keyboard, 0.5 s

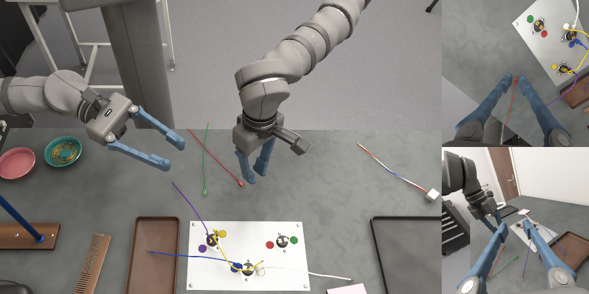R -95 619 414, 87 16 -47, -48 8 -87, 36. L 77 728 435, 2 99 -10, -75 -5 -66, 16. Camera 805, 0 82 57, 100 0 0

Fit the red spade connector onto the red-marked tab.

L> a7 f11 w2 e1 l2
